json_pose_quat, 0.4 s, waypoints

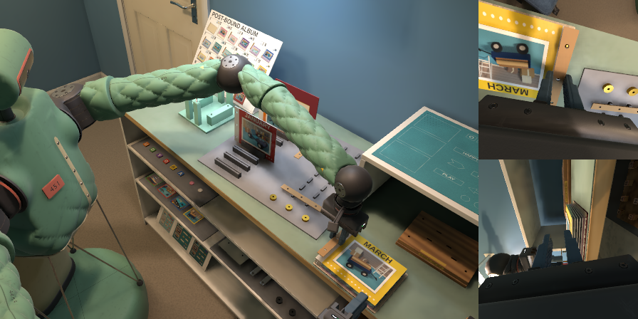R 1019 -178 873, 58 81 0, 12 -9 -99, 22. L 959 -3 880, 0 0 -100, -82 58 0, 19. Base. Camera 822 -704 1758, -14 73 -67, 98 20 1
{"right": {"position": [1.019, -0.178, 0.873], "rotation": [0.655, -0.687, 0.165, -0.267], "gripper": 0.022}, "left": {"position": [0.959, -0.003, 0.880], "rotation": [0.002, -0.460, 0.888, 0.001], "gripper": 0.019}, "base": [0.000, 0.000, 0.000]}

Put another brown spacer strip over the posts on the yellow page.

{"right": {"rotation": [0.656, -0.686, 0.165, -0.268]}, "left": {"position": [0.959, -0.003, 0.871], "gripper": 0.000}}
